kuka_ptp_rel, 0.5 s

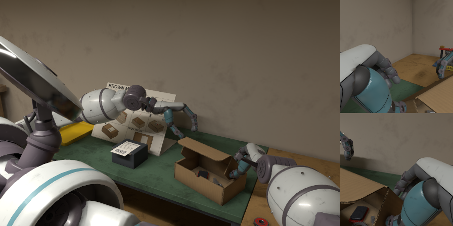R joints -22 101 54 119 100 -17 25, 720 -259 960, 19 59 -78, 90 21 37, 43, tips 21 26 153, 30 89 155, 6 90 155. L joints 109 46 -61 116 69 -46 51, 743 -25 1024, 5 -62 -78, -85 39 -36, 41, tips 22 -29 153, 30 -90 155, 6 -90 154. Torso joints 279. Base. Camera -109 -596 1470, 74 58 -34, 62 -78 3

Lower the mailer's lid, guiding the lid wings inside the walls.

R: PTP_REL {A1 -0.08, A2 -0.04, A3 0.07, A4 -0.08, A5 0.36, A6 -0.01, A7 -0.37}
R: GRIP(39.0)
R: SET_index({index_x -0.7, index_y 1.1, index_z 1.0})
L: PTP_REL {A1 11.37, A2 -8.81, A3 -3.31, A4 6.39, A5 -15.65, A6 -23.50, A7 21.08}
L: GRIP(38.9)
L: SET_thumb({thumb_x -0.6, thumb_y 0.6, thumb_z 0.2})
L: SET_index({index_x -0.1, index_y 1.0, index_z -0.1})
L: SET_middle({middle_x 0.0, middle_y 2.1, middle_z 0.0})
